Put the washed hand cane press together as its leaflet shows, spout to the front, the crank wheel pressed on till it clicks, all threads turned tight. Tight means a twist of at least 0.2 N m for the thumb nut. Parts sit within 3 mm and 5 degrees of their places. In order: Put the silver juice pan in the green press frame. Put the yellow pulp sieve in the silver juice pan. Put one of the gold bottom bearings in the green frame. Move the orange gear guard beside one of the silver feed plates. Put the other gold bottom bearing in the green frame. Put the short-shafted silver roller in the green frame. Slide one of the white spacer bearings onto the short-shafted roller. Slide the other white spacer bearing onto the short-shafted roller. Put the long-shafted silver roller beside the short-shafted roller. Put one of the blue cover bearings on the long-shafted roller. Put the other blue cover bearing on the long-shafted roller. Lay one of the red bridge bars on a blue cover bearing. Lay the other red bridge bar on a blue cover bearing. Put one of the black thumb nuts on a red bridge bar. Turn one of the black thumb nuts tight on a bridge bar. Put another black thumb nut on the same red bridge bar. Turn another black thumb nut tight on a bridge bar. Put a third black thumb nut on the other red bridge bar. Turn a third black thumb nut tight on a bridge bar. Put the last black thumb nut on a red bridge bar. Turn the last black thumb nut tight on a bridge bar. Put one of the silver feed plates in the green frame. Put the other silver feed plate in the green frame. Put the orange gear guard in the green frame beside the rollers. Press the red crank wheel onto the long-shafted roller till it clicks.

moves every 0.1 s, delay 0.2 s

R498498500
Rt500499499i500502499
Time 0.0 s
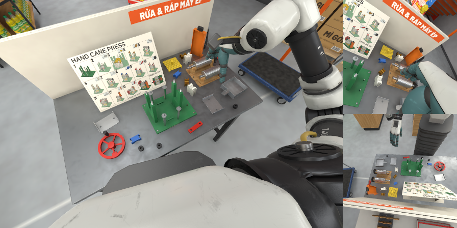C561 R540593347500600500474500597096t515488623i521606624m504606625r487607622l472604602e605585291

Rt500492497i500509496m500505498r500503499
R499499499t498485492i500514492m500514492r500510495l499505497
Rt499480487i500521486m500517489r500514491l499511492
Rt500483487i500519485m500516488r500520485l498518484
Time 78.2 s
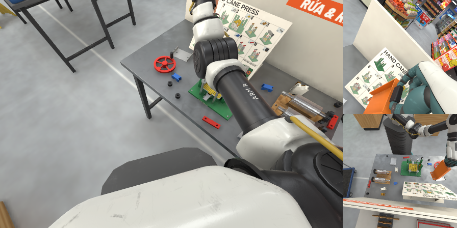C563 R544568417507599509547489588017t516525624i516570625m507545563r490543556l478542551e530570326

Rt502527491
Rt503528490i503473490
hold
R499501499
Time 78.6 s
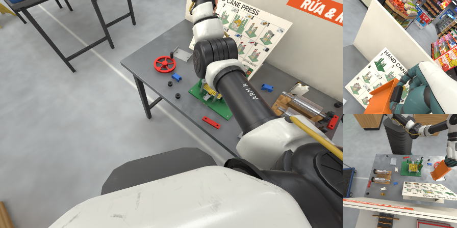C563 R544568417507599509547489588017t515525624i517570625m507545563r490543556l478542551e530570326

R499509499t503529490i502472490e501510501
R499518499i502471490e501520502
R499525499e501526503
R499519499500500500500e500523503
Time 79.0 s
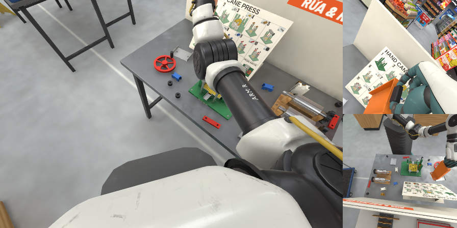C563 R544569416507599509547489588017t515526624i517570625m507545563r490543556l478542551e530570326

R499516498t504528490i502473490e500521504
R499514498t504526491i502474491e500521504
R499515498e500521504
R500514498t503525492i502475492e500521504
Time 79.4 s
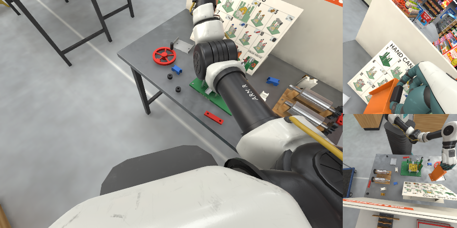C565 R545570414507599509547489588017t515526624i516570625m507545563r490543556l478542551e531571324

R500510497t503524492i502476492e500519505
Re500511505
R499496498t502523493i504478493
Rt501522494i503478494
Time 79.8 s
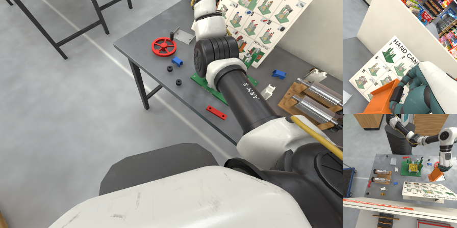C566 R546568410507599509547489588017t517525624i515570625m507545563r490543556l478542551e531572322

Rt501522493
hold
Ri503479494
R494504498500504501500
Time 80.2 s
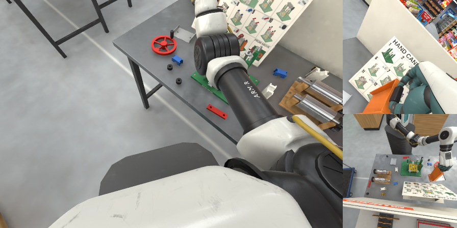C566 R546566410507599509547489588017t517525624i515570625m507545563r490543556l478542551e531572323

R486510496498509502500t500522493i503477493
R478518494497513504500
R473522493496517505500
R476524494496515505500
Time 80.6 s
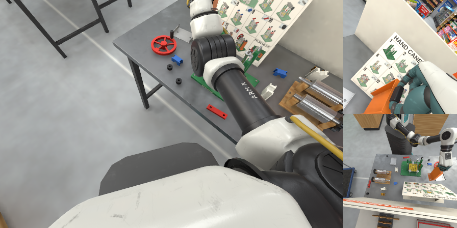C566 R542570409505600507555492583017t516526624i514570625m507545563r490543556l478542551e529572322

R483521496498511504500
R491520496499506502500
R496517497
R499510498
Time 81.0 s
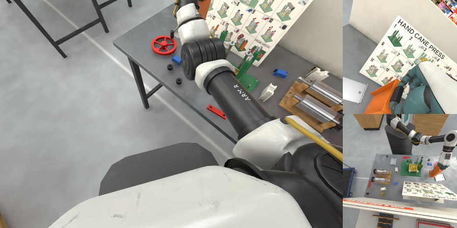C566 R533580407499600502570499571017t516526624i514570625m507545563r490543556l478542551e523573320

R499502499500500500500
hold
hold
R499500498499497498500t500522493i504477493
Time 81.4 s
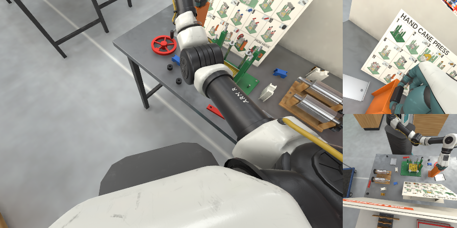C566 R533585407499600502571500571017t516526624i514570625m507545563r490543556l478542551e522576319

R499502499498494497500
R499505499498494498500
R499506498498496499500t501516496i503483496
R499504498t501506499i501494499
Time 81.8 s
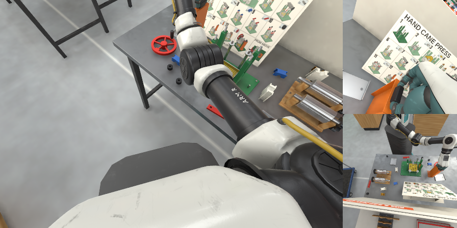C566 R533586407501600500567499574017t514526624i515571626m507545563r490543556l478542551e522577319

R499499499500500499500t501499500i500501500
Rt501497500i499503500
Rt500495500i499505500
Rt500492500i500507500m500499505r500498504l500500503
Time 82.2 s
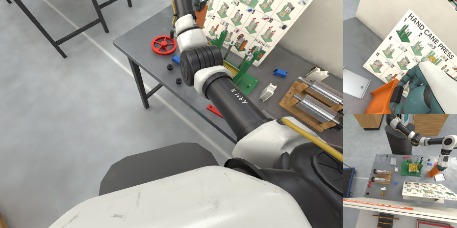C566 R533588407502600498565500576019t515524624i515572626m507545563r490543556l478542551e523578319

Ri500504500m500498507r500499503l500499503
Rt500497500i500501500m500499509r500498507l501498506
Rm500500506r500499504l500499504
Ri500499500m500501504l500500503
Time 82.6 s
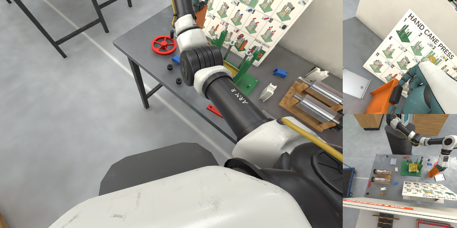C566 R533588407502600498565500576029t515516624i515578626m507543568r490541559l478541553e522578319

Rm500500502r500500502l500500502
Rm500500502r500500502
hold
R500497498r500500502l500500501
R499490498r500500502
R499482499500499500500
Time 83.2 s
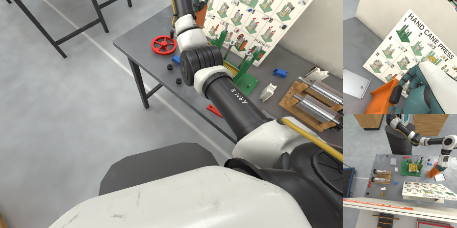C566 R533588407502600498565500576028t515517624i515577626m507543574r490540564l478540558e522578319

R497478500501496500500l501499501
R496480502501494500500
R496487501
hold
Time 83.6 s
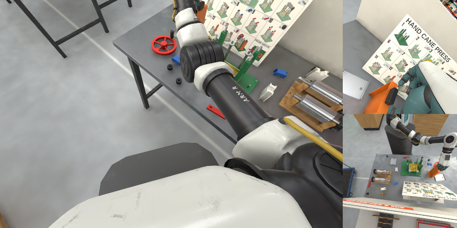C566 R532582407502600499563499577028t515517624i515577626m507543574r490540566l478540559e522574320

R499498499
hold
hold
B498494493
B495484482
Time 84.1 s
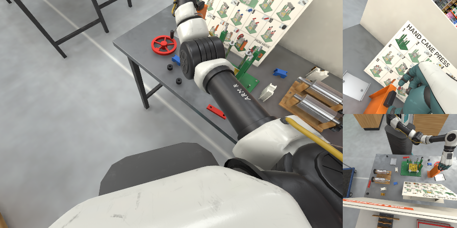C566 R532579408502600499561499580028t515517624i515577626m507543574r490540566l479539560e522572320

B492473471
B489465462
B487460457
B487459455
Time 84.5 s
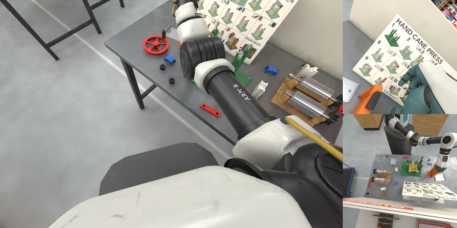C566 R532579408503600499561499579028t515517624i515577626m507543574r490540566l479539560e524572320

B488462458
B489468464
B492476473
B496487485
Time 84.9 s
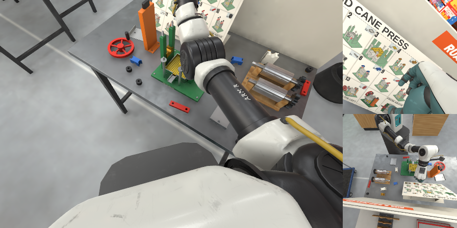C566 R532579408502600499561499579028t515517624i515577626m507543574r490540566l479539560e521573320

hold
hold
hold
hold
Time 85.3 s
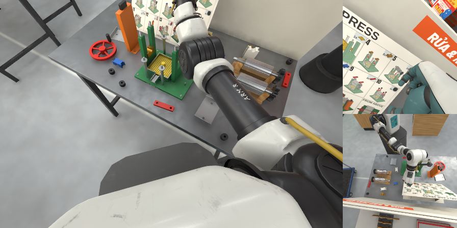C566 R530579408502600499561499580028t515517624i515577626m507543574r490540566l479539560e520572320

hold
hold
hold
hold
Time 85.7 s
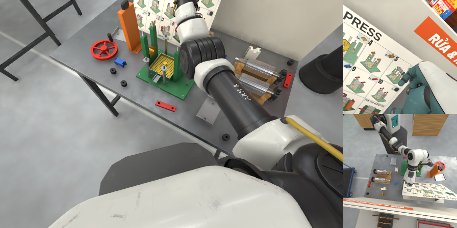C566 R532579408502600499561499579028t515517624i515577626m507543574r490540566l479539560e522572320

R500482498500499500500t500495500i500505500
R504466498500498499500t500490500i500509500
R511457497501494498500t500491500
R517457496501488497500
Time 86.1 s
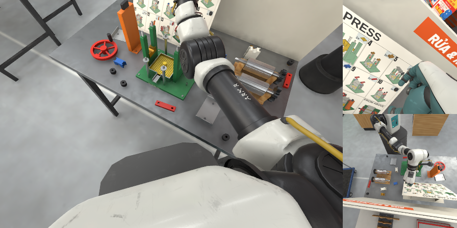C566 R532577408502600499560499580029t515516624i515578626m507543574r490540566l479539560e522571321

R526465496501483495500
R533478495501479494500
R538493494501475494500
R540503494501473493500
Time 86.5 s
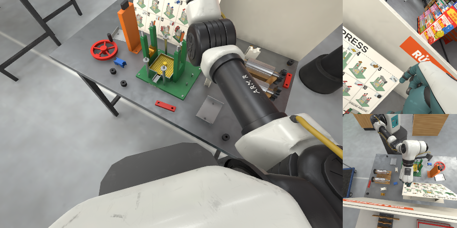C566 R540560407507600501546496589042t515508624i515586626m507543574r490540566l479539560e527563324

R541511494501473492500
R541516494502474493500
R541522493502474493500
R541526493502473493500
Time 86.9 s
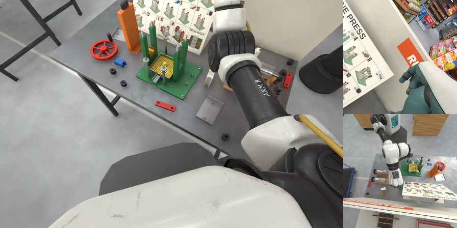C566 R557561405516598507508492599042t515507624i515586626m507543574r490540566l479539560e543572324

R541530493501473493500
R541533493501473493500
R541537494501473494500
R541540494501474494500
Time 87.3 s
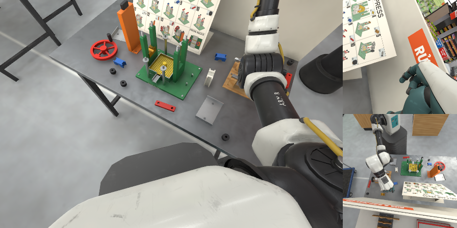C566 R576573404523596517467491594042t515507624i515586626m507543574r490540566l479539560e567582317

R540543494502475494500
R539546494502476494500
R536548494501478495500
R531548495501481495500
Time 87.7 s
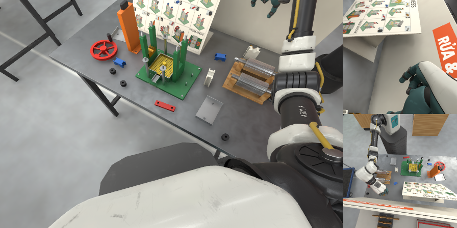C566 R594591402523593528432495573042t515507624i515586626m507543574r490540566l479539560e589585304

R521543496501486496500
R512535497501491498500
R504519498
hold
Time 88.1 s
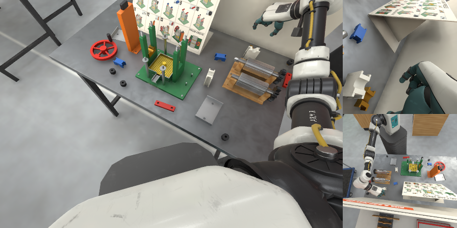C566 R607612401521591536414500551042t515507624i515586626m507543574r490540566l479539560e595584300

R499498498500500499500
hold
hold
R499509497500501500500
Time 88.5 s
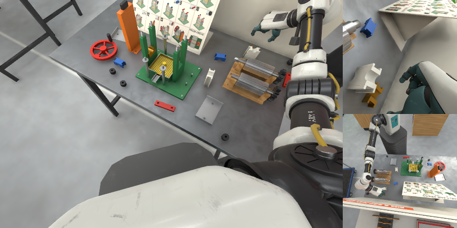C566 R609617401520591537412500548042t515507624i515586626m507543574r490540566l479539560e595584300

R499520496
R499526497
R499527498
R499525498
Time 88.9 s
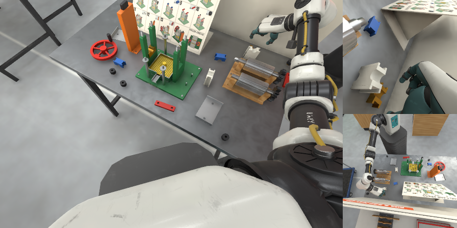C566 R609622400521591537412500548042t515507624i515586626m507543574r490540566l479539560e594586299

R499520498
R499510498
R499502498
hold
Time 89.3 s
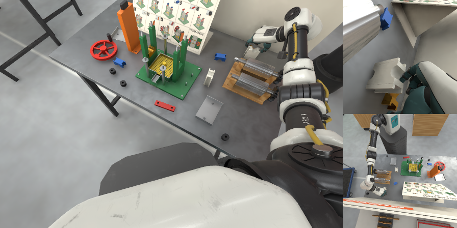C566 R609633400520591537412500548042t515507624i515586626m507543574r490540566l479539560e592589299

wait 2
Rt500507500i500496500
Rt500513500i500490500
Ri500490500
Rt500510500i500489500
